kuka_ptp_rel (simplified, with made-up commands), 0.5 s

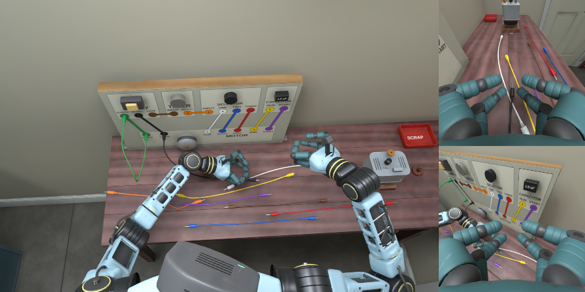R joints -9 58 36 135 83 -64 90, 470 -287 1139, 78 45 -42, 50 -87 0, 25, tips 19 -21 109, 19 21 110, -19 16 131, -19 -17 131. L joints 39 3 -46 68 86 -59 22, 492 -159 884, -5 -91 -41, -100 5 0, 25, tips 19 20 109, 19 -21 109, -19 -17 131, -19 17 131. Torso joints 688. Base. Camera 27 -30 1996, 46 -3 -89, -6 -100 0

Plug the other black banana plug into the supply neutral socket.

R: PTP_REL {A1 0.02, A2 0.04, A3 -0.03, A4 0.05, A5 -0.04, A6 0.01, A7 0.08}
R: GRIP(25.1)
L: PTP_REL {A1 0.88, A2 -3.26, A3 0.50, A4 -7.17, A5 1.36, A6 -0.35, A7 -5.24}
L: GRIP(25.2)
